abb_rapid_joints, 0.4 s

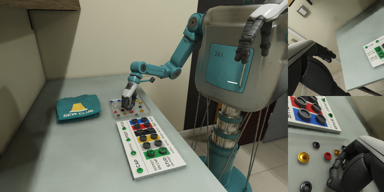R joints 14 23 -5 104 34 -70 -13, 490 -260 5, 3 2 -100, 92 40 4, 0, tips 18 37 107, 20 52 108, 6 44 74. L joints 90 55 -48 136 77 -109 70, 398 222 350, 0 0 -100, -100 0 0, 96, tips 15 12 123, 21 -106 124, 4 -106 125. Torso joints 326. Base. Camera 866 431 429, -51 -76 -41, -83 56 0
T_ROB_R: MoveAbsJ [13.7,23.2,-5.0,104.3,33.7,-70.2,-13.0], vmax, fine, tool0;
T_ROB_R: g_MoveTo 0.0;
T_ROB_R: Set_thumb [17.8,36.6,106.8];
T_ROB_R: Set_index [19.6,52.1,108.5];
T_ROB_R: Set_middle [6.3,43.7,74.4];
T_ROB_L: MoveAbsJ [90.3,55.0,-47.9,135.8,76.6,-109.5,69.7], vmax, fine, tool0;
T_ROB_L: g_MoveTo 96.0;
T_ROB_L: Set_thumb [15.2,12.0,123.1];
T_ROB_L: Set_index [21.2,-105.7,124.2];
T_ROB_L: Set_middle [4.1,-106.2,125.3];
Set_torso [326.3];
Set_base [0.0,0.0,0.0];

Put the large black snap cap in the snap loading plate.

T_ROB_R: MoveAbsJ [14.9,23.5,-5.1,105.7,33.7,-72.5,-11.8], vmax, fine, tool0;
T_ROB_R: Set_thumb [17.8,38.9,105.0];
T_ROB_R: Set_index [19.6,48.2,105.7];
T_ROB_R: Set_middle [6.3,43.7,71.4];
Set_base [-0.1,0.0,0.0];
